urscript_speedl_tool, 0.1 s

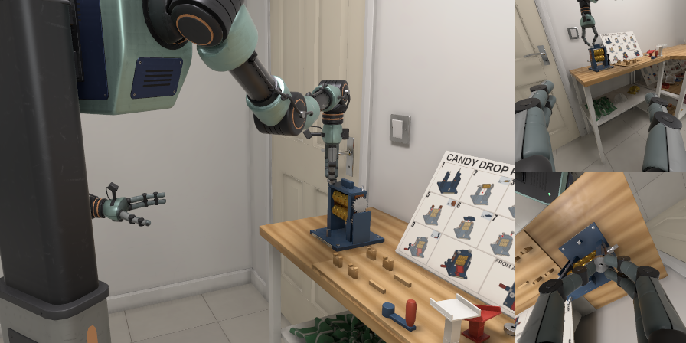R 212 305 1241, 0 100 0, 14 0 99, 11, tips 0 -15 145, 12 13 147, -12 14 147. L -316 408 1245, 100 2 -9, -10 19 -98, 126, tips 0 75 145, 12 -74 147, -12 -74 147. Base. Camera 1339, 0 23 97, 100 2 0

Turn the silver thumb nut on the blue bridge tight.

speedl(in_tool([0.008, 0.001, 0.000, -0.02, -0.01, 2.06]), a=5) # right
rq_move(233) # right
set_thumb([0.000, 0.000, 0.000]) # right
set_index([0.000, 0.000, 0.000]) # right
set_middle([0.000, 0.000, 0.000]) # right
speedl(in_tool([0.000, 0.000, 0.000, 0.00, 0.00, 0.00]), a=5) # left
rq_move(0) # left
set_thumb([0.000, 0.000, 0.000]) # left
set_index([0.000, 0.000, 0.000]) # left
set_middle([0.000, 0.000, 0.000]) # left
set_base([0.000, 0.000, 0.00])
